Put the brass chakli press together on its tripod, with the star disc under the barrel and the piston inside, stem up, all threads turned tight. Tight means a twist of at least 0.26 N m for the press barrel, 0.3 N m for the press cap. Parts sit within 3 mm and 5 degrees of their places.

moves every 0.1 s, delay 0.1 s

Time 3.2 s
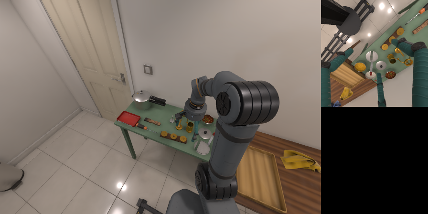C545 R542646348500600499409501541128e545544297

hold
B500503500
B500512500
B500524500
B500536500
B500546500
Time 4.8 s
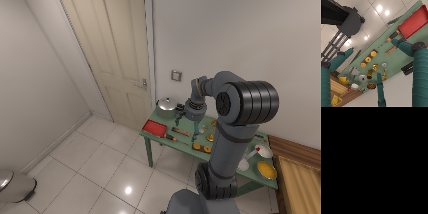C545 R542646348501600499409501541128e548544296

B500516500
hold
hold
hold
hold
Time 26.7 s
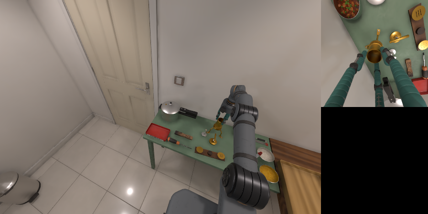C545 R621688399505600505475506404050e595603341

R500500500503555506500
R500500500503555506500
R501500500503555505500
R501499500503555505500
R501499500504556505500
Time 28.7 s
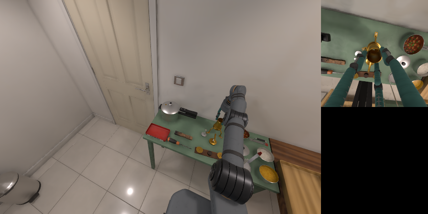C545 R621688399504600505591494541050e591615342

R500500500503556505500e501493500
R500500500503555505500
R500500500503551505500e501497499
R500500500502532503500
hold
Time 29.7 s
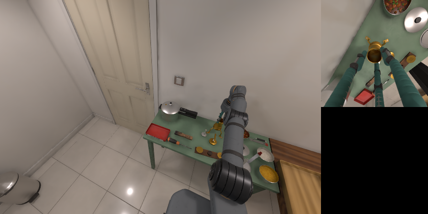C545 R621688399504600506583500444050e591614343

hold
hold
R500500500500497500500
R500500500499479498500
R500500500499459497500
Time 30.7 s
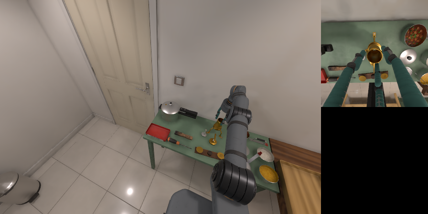C545 R621688399503600506592495539059e592609343

R500500500499449497500
R500500500499448497500
R500499500499449497500
R500500500498449496500
R500500500498449496500
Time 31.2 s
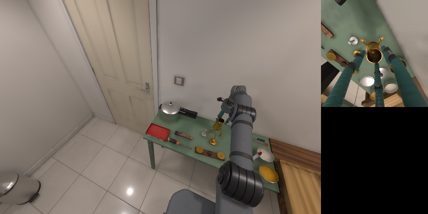C545 R622688399503600506510494599059e595605342

R499500500498449497500
R500500500498449497500
R500501499498449497500
R500500500499448497500
R500500500499448497500
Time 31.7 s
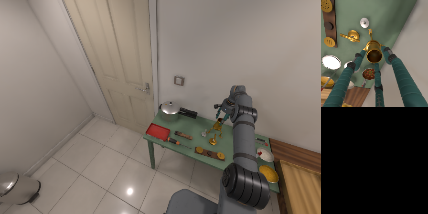C545 R621688399503600506430498572059e596606341

R500500499498449497500
R500500499498449496500
R500500500498449496500
R500500500498449497500
R500500500498449497500
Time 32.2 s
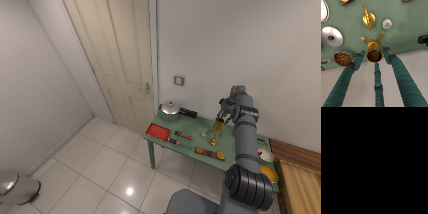C545 R621688399503600506402504483059e597605341

R500500500499449496500
R500500500499452496500
R500500499499470498500
R499500500499490500500
hold
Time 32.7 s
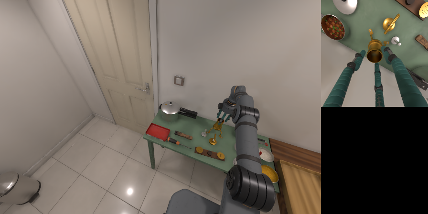C545 R621688399503600506440507420059e597606341

R500500500500500500480
hold
hold
hold
hold
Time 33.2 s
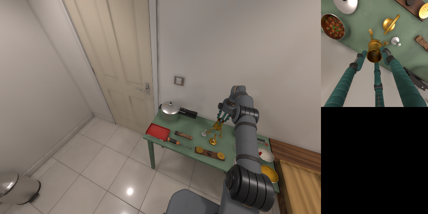C545 R621688399503600506440507420051e597606341

hold
R500500500500504500500
R500500500501522501500
R500500500501541503500
R500500500502550504500
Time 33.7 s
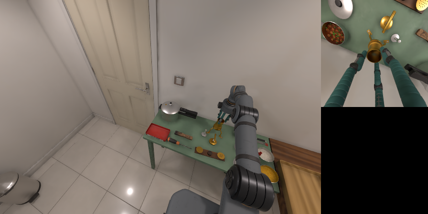C545 R621688399504600505418506443050e596606341

R500500500503551504500e503500499
R500500500503552505500
R500500500504552505500
R500500500504552505500
R500500500503552504500
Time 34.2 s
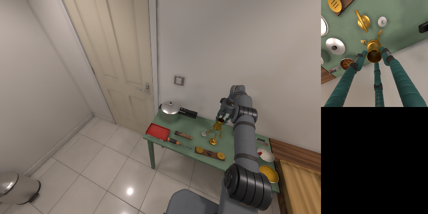C545 R621688399504600505403503525050e596606341

R500500500503552504500
R500500500503552504500
R500500500503553505500
R500500500503552505500
R500500500503552505500
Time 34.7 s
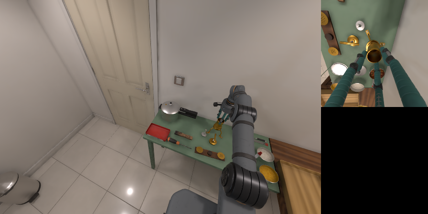C545 R621688399504600505467497594050e595605342

R500500500503552505500
R500500500504552505500
R500500500504552505500
R500500500504553505500
R500500500503552504500
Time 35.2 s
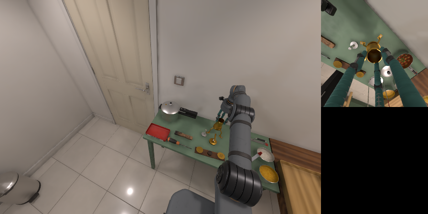C545 R621688399504600505567494574050e593606342

R500500500503552504500
R500500500503552504500e496511501
R500500500503552504500
R500500500503552504500
R500500500503552504500
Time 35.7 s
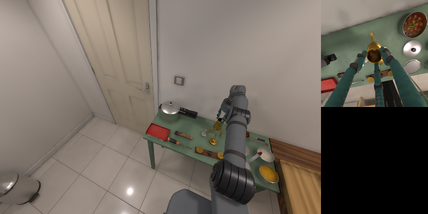C545 R621688399504600505600496497050e592610342

R500500501503548504500
R500500501503531503500
hold
hold
hold
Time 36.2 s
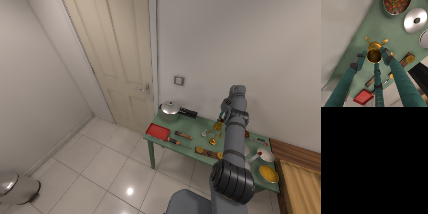C545 R621688399504600505583499444050e591613343

R500499499500500500500
hold
hold
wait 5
R500499499500500500510
R500499499500500500509
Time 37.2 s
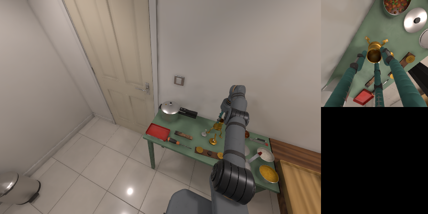C545 R621688399504600505583499444050e592613343

hold
R500500501
R500501501501495500500
R500501501501476500500e501491499
R500500501499458498500
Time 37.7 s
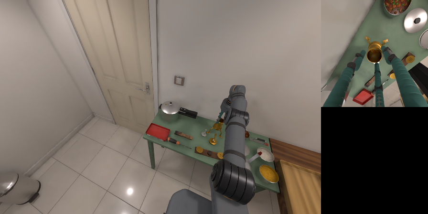C545 R621688399503600506587500450059e591611343

R501500500498450496500
R501500500499449496500
R499500501499449497500
R499499501498448497500
R501500500498448497500
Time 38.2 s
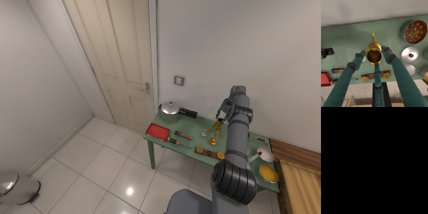C545 R621688399503600506591495540059e594607342

R502500500499449497500
R500500500499449497500
R499499500499449496500
R499500500498448496500
R500500500498448497500
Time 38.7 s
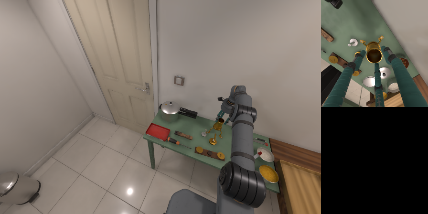C545 R621688399503600506518493598059e595604342

R501501500498449497500
R500501499498449497500
R500500499499449497500
R499499500499448497500
R500499500498449496500
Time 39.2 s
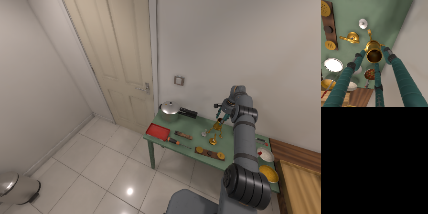C545 R622688399503600506429498570059e597605341

R500501500498449496500
R500501500498448497500
R500500499498448497500
R500500499498449496500
R500500500499449496500
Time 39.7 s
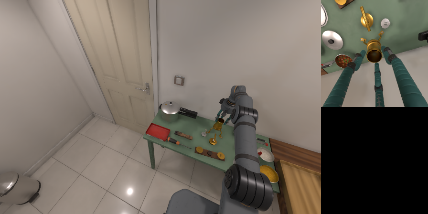C545 R621688399503600506402504481059e597606341

R500500500498448497500
R500499500498453497500
R499500500499473498500
R500500500500491499500
hold
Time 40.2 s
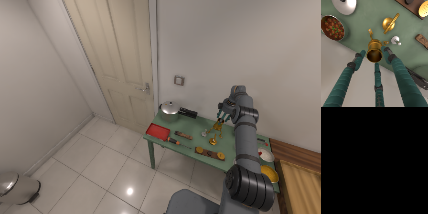C545 R621688399503600506440507420059e597606341

R500500500500501500480
hold
hold
hold
hold
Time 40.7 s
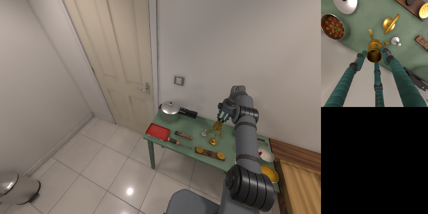C545 R621688399503600506440507420051e597606341

hold
hold
hold
R500500500500504500500
R500500500501523502500
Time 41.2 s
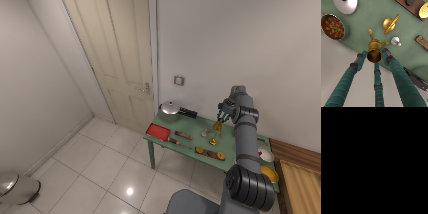C545 R621688399503600506440507420050e597606341

R500500500502542503500e502501499
R500500500502550504500
R500500500503552505500
R500500500504552505500
R500500500504552505500
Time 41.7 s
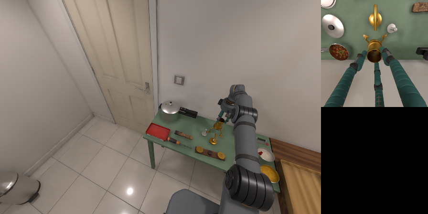C545 R621687399505600505401506489050e596605341

R501500500504552506500
R501500500504552505500
R501500500503552504500
R501500500503552504500
R501500500503552504500
